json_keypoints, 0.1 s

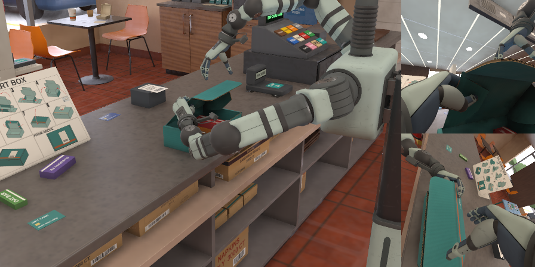R 548 -38 1188, -12 -10 -99, 77 63 -15, 78, tips 12 -7 104, 18 84 105, 3 84 105, -10 84 103. L 593 85 1103, 24 -94 -23, -73 -3 -68, 3, tips 15 -34 103, 20 -49 105, 4 -50 104, -10 -50 103. Base. Camera -224 1405 1654, 47 -79 -39, -87 -50 -2
{"right": {"points": [561.7, -26.3, 1306.9, 510.2, -68.6, 1195.7, 585.2, -7.3, 1180.8], "thumb": [12.4, -6.8, 104.4], "index": [17.9, 84.3, 105.4], "middle": [3.0, 83.5, 105.4], "ring": [-10.4, 84.0, 102.7]}, "left": {"points": [564.2, 197.7, 1130.3, 585.0, 84.3, 1095.2, 602.0, 84.9, 1111.0], "thumb": [15.1, -33.6, 102.9], "index": [19.7, -48.8, 104.6], "middle": [4.1, -50.0, 104.4], "ring": [-10.4, -50.2, 103.0]}, "base": [0.0, 0.0, 0.000]}

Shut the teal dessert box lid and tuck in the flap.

{"right": {"points": [561.4, -28.8, 1306.3, 510.4, -71.0, 1194.9, 584.9, -9.2, 1180.3], "thumb": [12.5, -6.3, 104.7], "index": [17.8, 84.7, 105.4], "middle": [3.0, 84.6, 105.3], "ring": [-10.3, 85.0, 102.6]}, "left": {"points": [564.1, 196.7, 1128.4, 586.1, 83.5, 1093.6, 600.8, 84.0, 1107.1], "thumb": [15.4, -53.9, 92.7], "index": [17.2, -34.3, 98.4], "middle": [4.1, -44.3, 101.8], "ring": [-9.9, -44.7, 100.9]}, "base": [0.0, 0.0, 0.001]}
